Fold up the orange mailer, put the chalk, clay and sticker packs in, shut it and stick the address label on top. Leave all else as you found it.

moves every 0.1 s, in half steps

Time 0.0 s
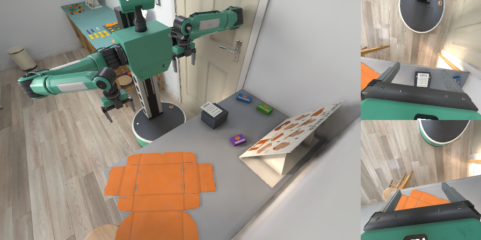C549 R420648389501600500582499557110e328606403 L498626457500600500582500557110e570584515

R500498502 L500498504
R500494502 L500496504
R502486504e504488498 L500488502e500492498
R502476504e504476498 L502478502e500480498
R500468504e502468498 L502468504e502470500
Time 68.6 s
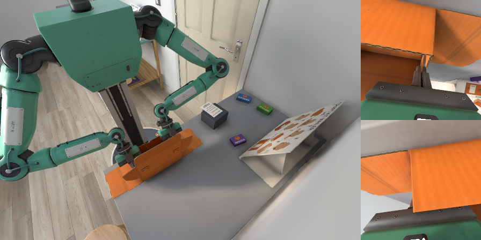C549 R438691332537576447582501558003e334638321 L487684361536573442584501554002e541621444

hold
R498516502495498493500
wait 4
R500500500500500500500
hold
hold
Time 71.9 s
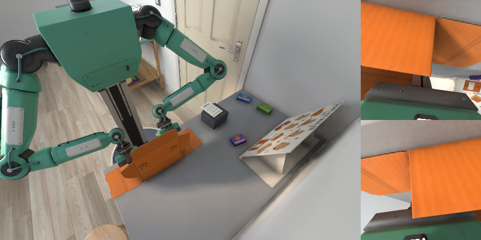C549 R438691331538574444582500557003e334639322 L487685361540566437584500554002e539624445

L502498500500500500500
L500496500
hold
hold
hold
hold
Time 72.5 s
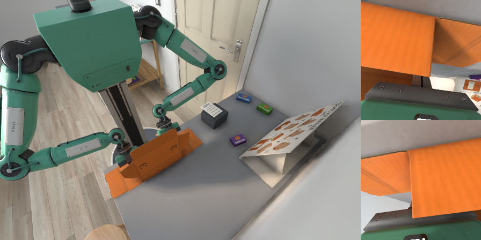C549 R438691331538574445582500557003e334639322 L487684362541566437584500554002e539624445

R500530500491498493500 L500500500500500502540
R502524496489500493500 L500494502500500500540
R502522496 L493472515500500500540e508490501
R502520496491500493500 L483448531500502502524e511484507
R500518496 L484428545501504506500e522472524
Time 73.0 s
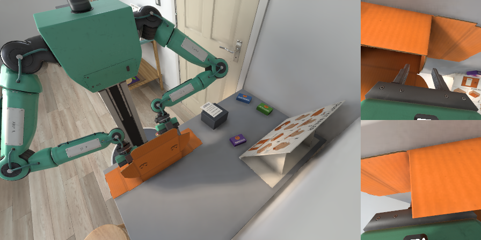C549 R438691332538574445582500557003e334640323 L484676366539567437585501553060e541622446

R500516496492500495500 L495422552505506515500e536454546
L528448547511512531500e554416587
R500512498494500495500 L557480538516520546500e560380626
R500504498499500494500 L571496535517522554500e545368635
R498498500505500492500 L571496533515522554500e527378623
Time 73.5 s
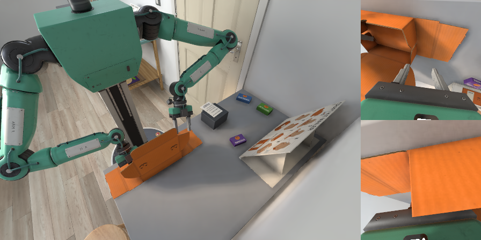C549 R438691332539575446582499557003e333639322 L496668377503582443587526541060e553598471

R494496497505500490500 L560494526510518545500e510406585
R490498495505500488500 L550496521507512535500e505426551
R489500493505500488500 L544500522507510531500e503440530
R491500493505500488500 L544506524505510529500
R489500493507500487500 L548516529504506526500
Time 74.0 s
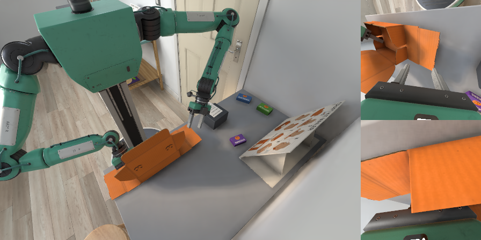C549 R436691330545574450582488556003e328637322 L510668384470581450580550534060e554579487

R487500493508498483500 L551524533504506524500e491498529
R485500493510500483500 L545530532502506520500e489516527
R487500493507500485500 L526540523501504514500e493526509
R489500493507500487500 L505542509e499526490
R491502493505500490500 L483528490500500502500e506514474
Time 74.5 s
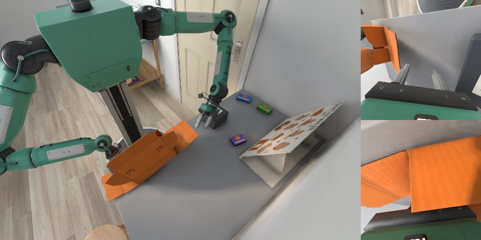C549 R433691328554572456580473554003e318632322 L517678390457577452573560532060e552582492

R496502498 L466508479e509508471
L458498476
R498500500496498500500 L464496480
R500500502491498505500 L475492488
R502500502489500513500e527510494 L485492493
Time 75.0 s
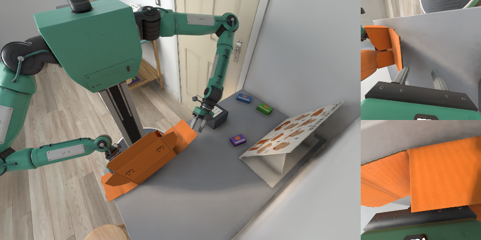C549 R433691328552573455580477555003e318632322 L509677385457577452573560532060e554583485

R504502502484500519500 L481494490
R504502502482500520500 L471496483
R504502502482500520500 L460498476
R504504502484500517500 L453496469500500498500
R502508500489500509500 L449486465497500490500
